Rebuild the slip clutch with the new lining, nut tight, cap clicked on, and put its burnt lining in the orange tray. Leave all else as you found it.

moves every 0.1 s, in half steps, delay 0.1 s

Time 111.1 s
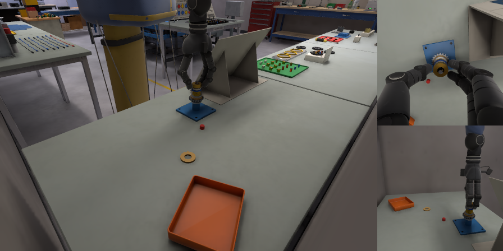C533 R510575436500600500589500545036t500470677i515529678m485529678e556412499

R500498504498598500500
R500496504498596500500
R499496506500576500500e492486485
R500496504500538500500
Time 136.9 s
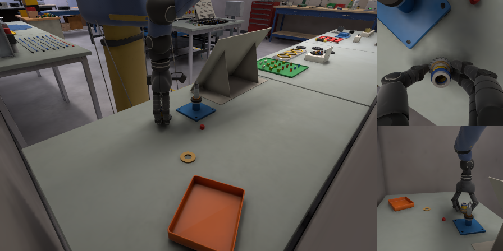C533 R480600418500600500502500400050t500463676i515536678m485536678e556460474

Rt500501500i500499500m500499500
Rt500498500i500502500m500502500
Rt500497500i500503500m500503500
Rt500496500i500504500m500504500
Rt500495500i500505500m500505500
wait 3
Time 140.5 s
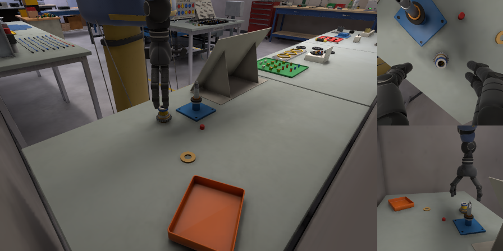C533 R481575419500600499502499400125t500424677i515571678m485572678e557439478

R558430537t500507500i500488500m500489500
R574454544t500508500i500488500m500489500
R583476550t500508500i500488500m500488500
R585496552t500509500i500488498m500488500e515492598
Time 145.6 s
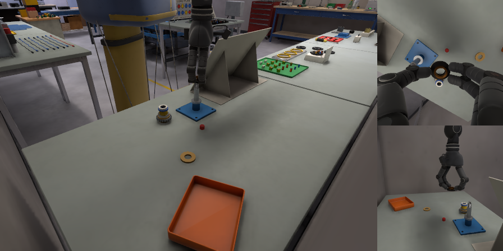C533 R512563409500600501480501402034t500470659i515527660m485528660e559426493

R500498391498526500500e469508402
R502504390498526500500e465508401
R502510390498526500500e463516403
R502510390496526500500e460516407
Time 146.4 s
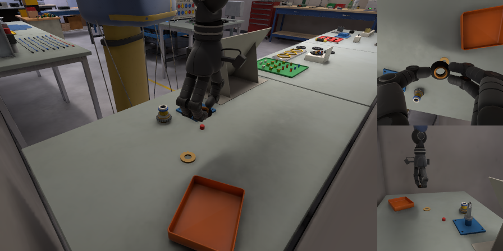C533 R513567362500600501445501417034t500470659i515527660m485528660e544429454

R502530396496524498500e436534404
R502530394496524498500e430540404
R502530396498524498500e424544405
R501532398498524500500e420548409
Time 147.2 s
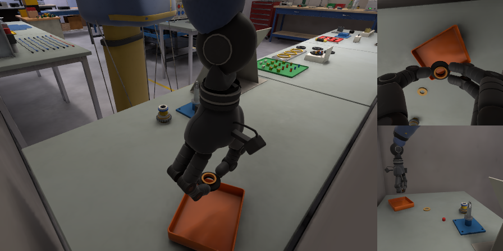C533 R514582319499600501420500440034t500470659i515527660m485528660e516444419

R503514506
R501502506498500498500
hold
R498498504
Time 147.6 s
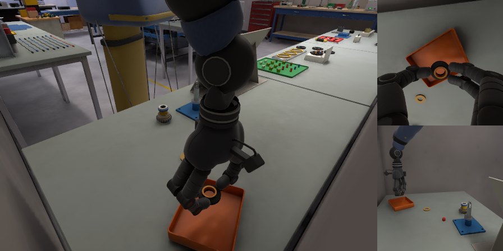C533 R514586317500600500419500442034t500470659i515527660m485528660e514448417

R500500504
R506514505
R511530505
R509552505
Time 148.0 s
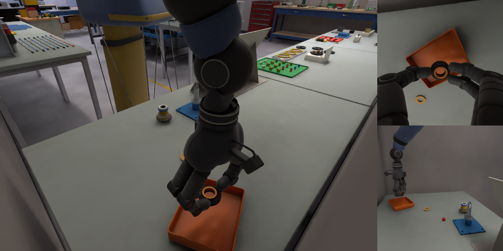C533 R515588317500600500419500442034t500470659i515527660m485528660e514449417

R509564505
R504558504
R500538502
R498524504e485550492
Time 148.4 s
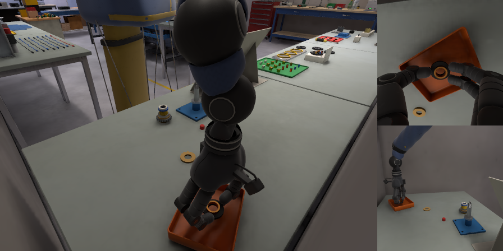C533 R517600317500600500419500442034t500470659i515527660m485528660e513459416

R499514506e489546495
R499508506
hold
hold
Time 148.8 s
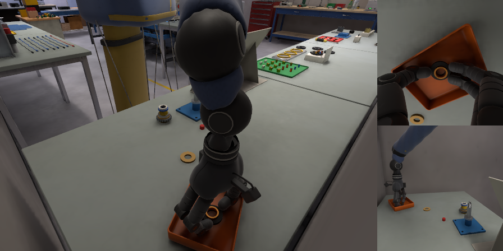C533 R517604317500600500419500442034t500470658i515527660m485528660e513464416

Ri500498500
Rt500501500i500499500m500499500
Rt500499500i500501500m500501500
Rt500497500i500502500m500502500
Rt500496501i500504500m500504500
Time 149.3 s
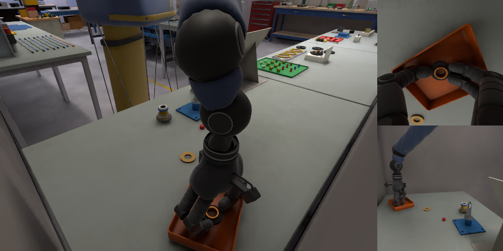C533 R517605317500600500419500442035t500470658i515527660m485528660e513464416

Rt500495501i500505500m500505500
Rt500497500i500505500m500505500
Ri500505500m500504500
hold
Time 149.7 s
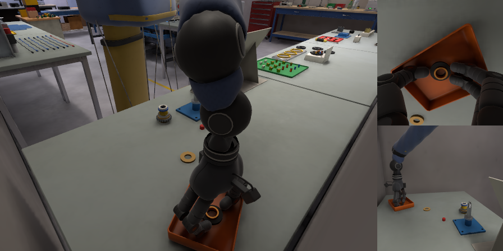C533 R517605317500600500419500442043t500465659i515531660m485532660e513464416

Rm500502501
hold
R498488504i500501501
R495482506i500500501
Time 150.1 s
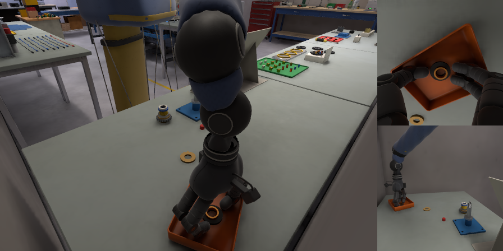C533 R517605317500600500419500442046t500465658i515534660m485534660e513464416

R495484506
Ri500499500m500499500
hold
R500496502
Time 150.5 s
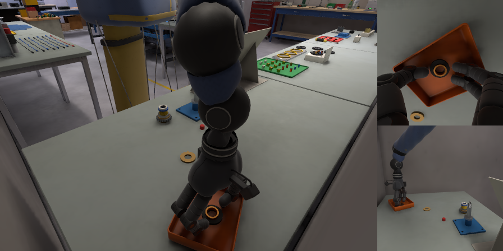C533 R516603318500600500419500442047t500465658i515534660m485534661e514463416

Rt500503501i500495500m500496500
Rt500504501
Ri500495500m500495500
Rt500506500i500495500m500495500
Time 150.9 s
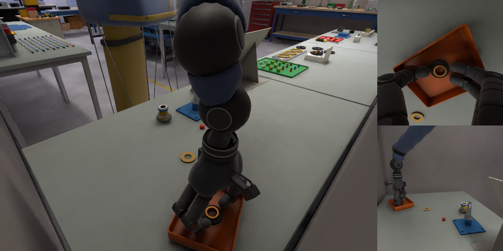C533 R516603317500600500419500442040t500468659i515530660m485531660e513463416

Ri500495500m500495500
Ri500495500m500495500
Rt500503500i500495500m500495500
Rt500503500i500495500m500495500
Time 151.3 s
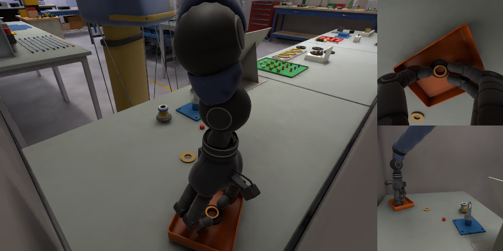C533 R516603317500600500419500442029t500473659i515524660m485525660e513463416

Rt500503500i500495500m500495500
Rt500504500i500495500m500495500
Rt500504500i500495500m500495500
Rt500504500i500495500m500495500
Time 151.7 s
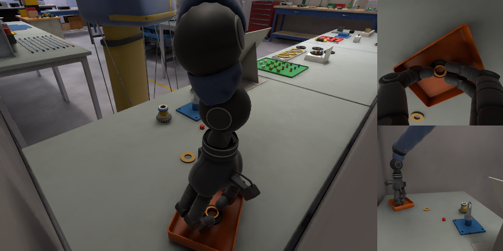C533 R516603317500600500419500442020t500477659i515518660m485519660e513463416

Rt500499499i500500499m500495499
Rt500501498i500498498m500498498
Rt500503498i500497498m500498498
hold
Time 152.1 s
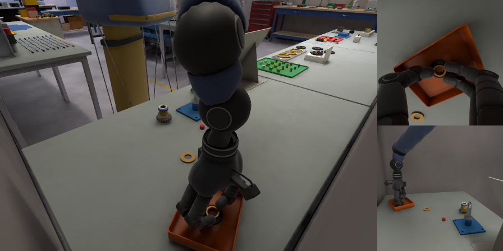C533 R516603317500600500419500442018t500477659i515517660m485517660e513463416

hold
hold
R500488504
R500476504
R500452504
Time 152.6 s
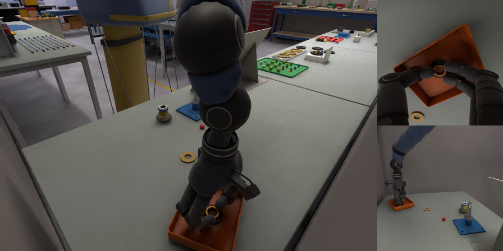C533 R516602317500600500419500442018t500477659i515517660m485517660e514462416

R497430508t500504499i500496499m500497499
R493414527500494500500t500504498
R488416551500486500500t500505498i500495498
R479440576500480502500m500496499e549460548
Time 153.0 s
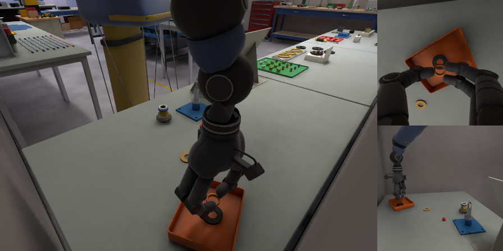C533 R516590319501600500420500440017t500477659i515517661m485517660e518453420

R473468596502474502500m500496498
R470492605502472502500
R470502605502470502500
R470508607502470502500
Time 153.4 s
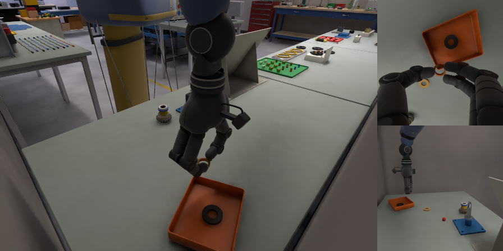C533 R511582337501600499431500428017t500477659i515517661m485517660e532445434

R470508607502470502500e546516559
R471516601502472502500
R472522589502476500500
R482532556502486500500
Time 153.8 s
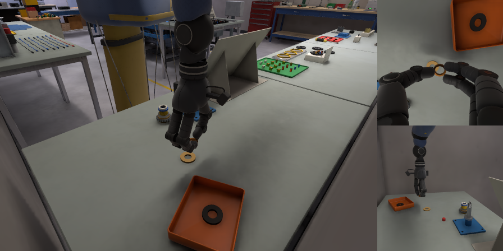C533 R505584358501600499448499414017t500477659i515517661m485517660e543447449

R494532521
R498522504
R498506502502500502500
hold
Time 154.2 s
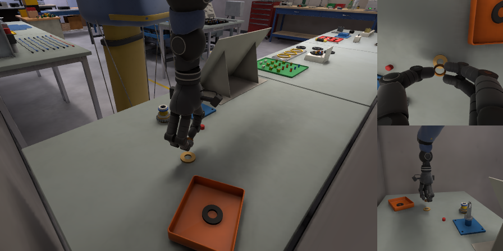C533 R503591365500600500454500411017t500477659i515517661m485517660e545453452

hold
hold
hold
R500518502
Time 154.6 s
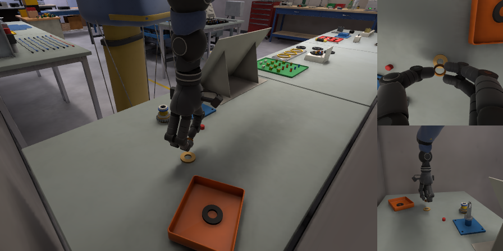C533 R503590365500600500454500411017t500477659i515517661m485517660e546453453

R500540502
R500550502e490538485
R498546500
R498532502
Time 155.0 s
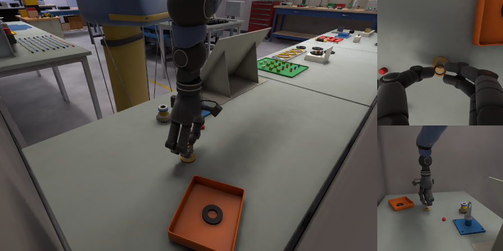C533 R503598365499600500454500411017t500477659i515517661m485517660e545458451

R498522504
R500508504
hold
hold
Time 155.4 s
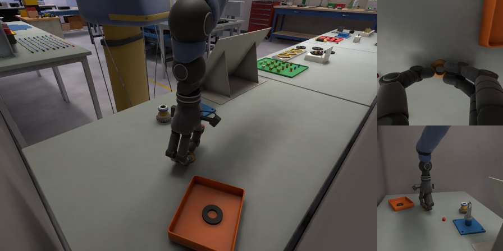C533 R503604365500600500454500411017t500477659i515517661m485517660e544462450

Rt500502499i500497498m500498499
Rt500500499i500499500m500500501
Rt500498500i500502500m500502500
Rt500497500i500503500m500503500
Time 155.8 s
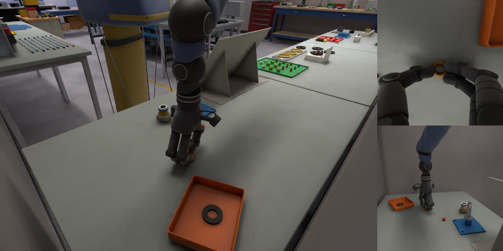C533 R503604365500600500454500411018t500477659i515517661m485517661e544462450

Rt500495500i500505500m500505499
Rt500491501i500512500m500511500
R500496502t500490500i500514500m500514500
hold
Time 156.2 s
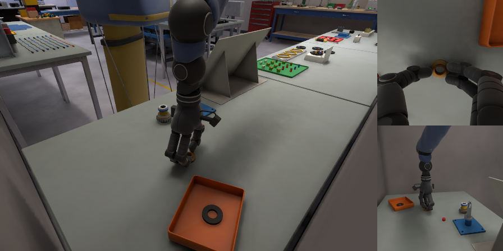C533 R503604365500600500454500411032t500470659i515525661m485525660e544462451

Rt500497499
Rt500499500
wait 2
R500498504
R500502504
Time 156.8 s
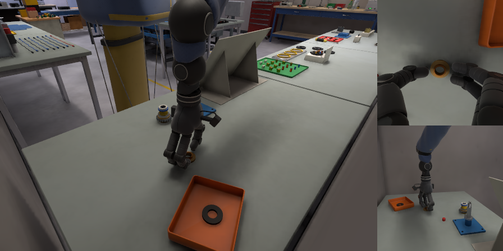C533 R503604365500600500454500411046t500465659i515534661m485534661e544462451

R502506504
R502508504
hold
R498500504
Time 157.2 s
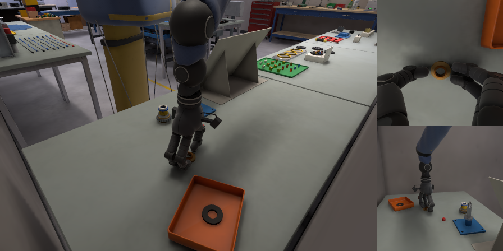C533 R503605365500600500454500411046t500465659i515534661m485534661e544463451

hold
hold
hold
Rt500504500i500494500m500494500
hold
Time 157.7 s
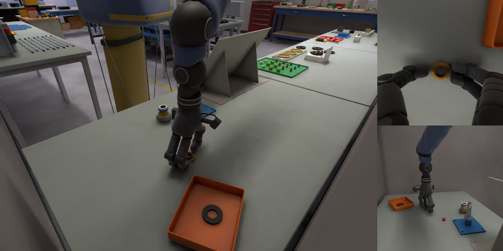C533 R503606365500600500454500411046t500465659i515534661m485534661e544463451

hold
R500496502t500505500i500494500m500494500
Rt500505500i500494500m500494500
Rt500500499i500498499m500499499
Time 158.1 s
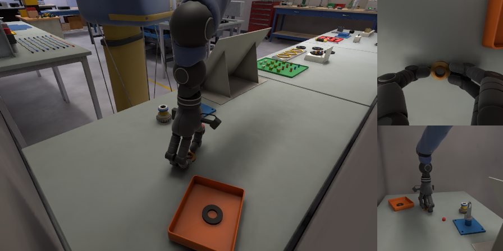C533 R503606365500600500454500411036t500469659i515527661m485528661e544463451

Rt500501498m500498498
Rt500503498i500498498m500497498
hold
Rt500504499i500497499
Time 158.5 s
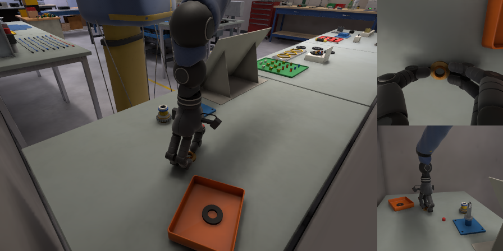C533 R503606365500600500454500411035t500469659i515526660m485527660e544463451

Rm500496499
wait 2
R500490502
R500482504
R498472504
R498460502
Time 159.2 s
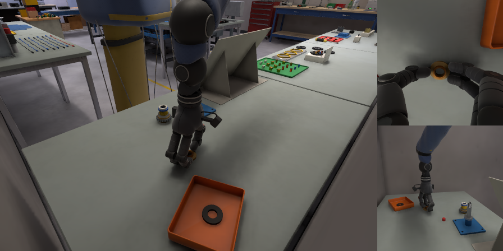C533 R503604366500600500454500411035t500469659i515526660m485527661e545463451

R500430502
R500404504
R501390512500498498500e503426508
R501392524500496500500e506422519
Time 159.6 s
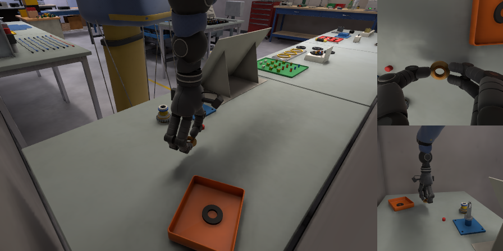C533 R503589366500600499454500411035t500469659i515526660m485527661e546454453

R505402549500490500500
R508418575502486500500
R509442596502482502500
R512464606502478502500
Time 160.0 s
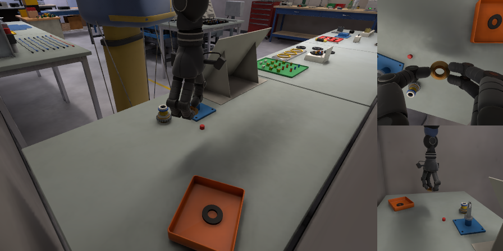C533 R504570377501600499461499408035t500469659i515526660m485527661e550439463

R512484612502478500500e533496580
R511494614502478500500e531496584
R511500614502478500500e529504586
R511504616502478502500e526510591
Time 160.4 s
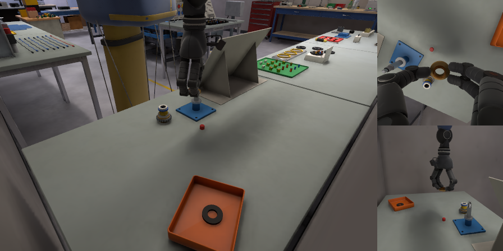C533 R507567400501600499476499403035t500469659i515526660m485527661e558436483

R511502614502478502500e522508591
R511504614502478500500e515484584
R510502606502478500500e506464571
R507502595502480500500e506474569
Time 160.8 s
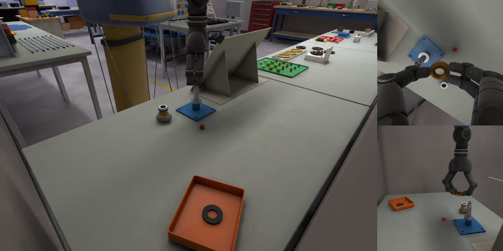C533 R510568424501600499492499400035t500469659i515526660m485527661e563435504

R506500569502486500500e506494555
R505500545502492500500e504504535
R502500520e504504517
Re502502500
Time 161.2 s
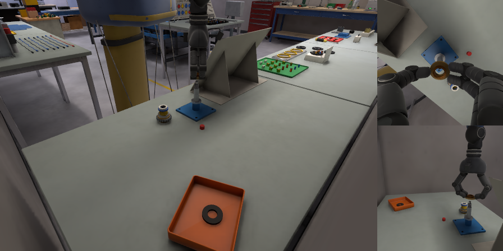C533 R511569436500600500502500400035t500469659i515526660m485527661e564432516

hold
hold
R500512502
R500530500
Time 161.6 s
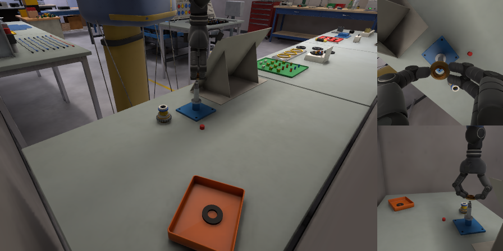C533 R511569436500600500501500400035t500469659i515526660m485527661e564432516

R500540500
R500540500
R498534504
R498528504498500500500e502526496
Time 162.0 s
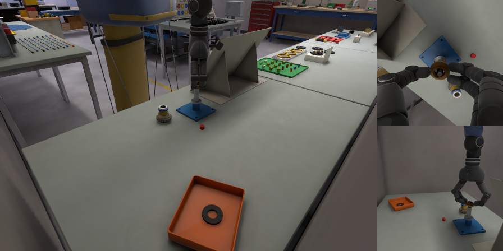C533 R511578436500600501501501400035t500469659i515526660m485527661e565439514

R498526504e501522492
R498530502
R500538502
R500546504
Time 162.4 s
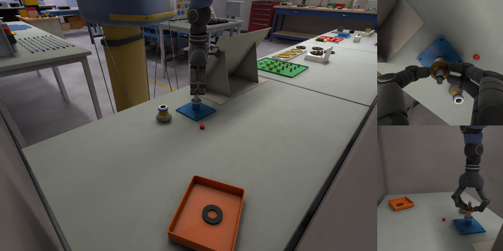C533 R511585436500600500501500400034t500469659i515526660m485526660e565444513

R500538502
R500524502
R498510504
R498500504
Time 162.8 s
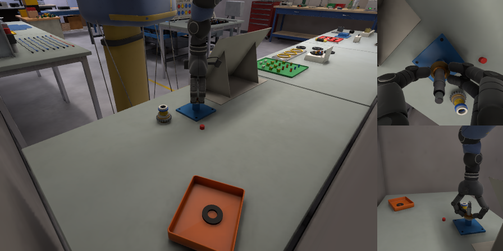C533 R511592436500600500501500400034t500469659i515526660m485526660e565451512

hold
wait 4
R498498502
hold
hold
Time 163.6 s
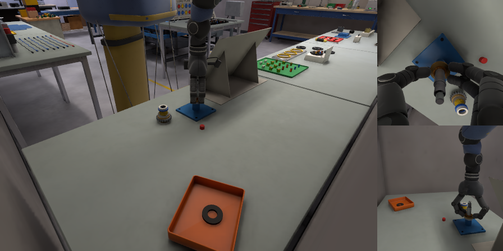C533 R511592436500600500501500400034t500469659i515526660m485526660e566451512

Rt500503499i500498500
Rt500501500i500499500m500499500
Rt500499500i500501500m500501500
Rt500498500i500502500m500502500
R500498502t500496500i500504500m500504500
R500498502t500495500i500506500m500506500
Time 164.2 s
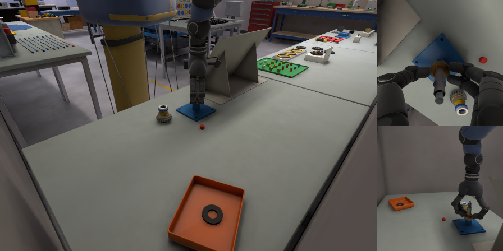C533 R511593436500600500501500400036t500468659i515526660m485527661e566451512

Rt500494503i500509503m500509503
Rt500496503
Rt500498502m500504502
hold
